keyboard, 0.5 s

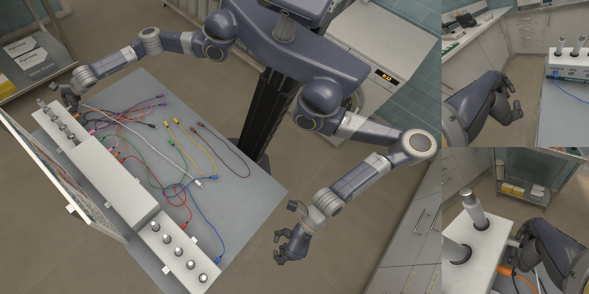R -563 936 654, -20 90 -39, -72 14 68, 9, tips 18 30 107, 18 65 108, 6 43 74, -10 40 65, -21 39 58. L 258 852 97, -42 91 6, 14 0 99, 10, tips 17 -29 106, 18 -64 108, 7 -44 74, -10 -40 66, -21 -39 60. Base. Camera 982, 9 88 47, 100 -10 0

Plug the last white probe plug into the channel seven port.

R> d25 r26 s9 q5 ring 0 1 1
